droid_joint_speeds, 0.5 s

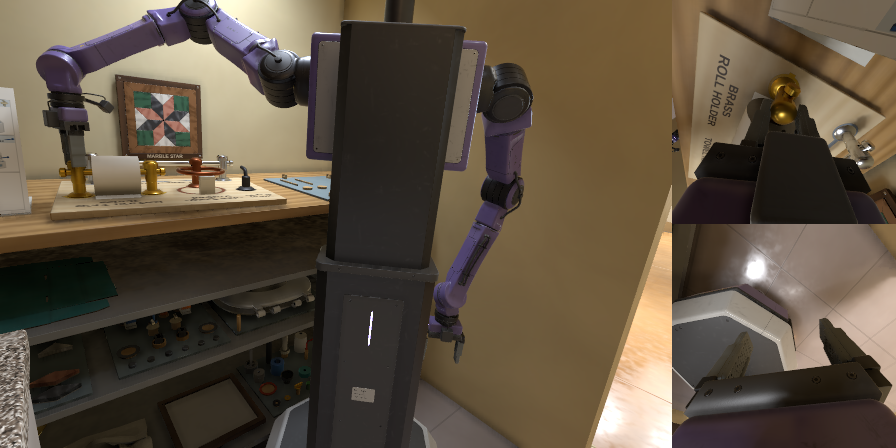R joints 38 22 40 62 -147 -25 118, 199 -242 420, 0 0 -100, 0 -100 0, 94. L joints 143 48 -96 87 69 -71 42, 18 738 959, 0 -1 -100, 55 84 0, 37. Torso joints 761. Base. Camera -774 35 1082, 96 7 -27, 10 -99 7

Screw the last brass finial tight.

[0.00, 0.00, 0.00, -0.01, 0.00, 0.00, 0.00, 0.00, 0.13, 0.01, -0.01, -0.03, -0.16, 0.05, -1.20, 0.99, 0.001, 0.000, 0.000, 0.000]
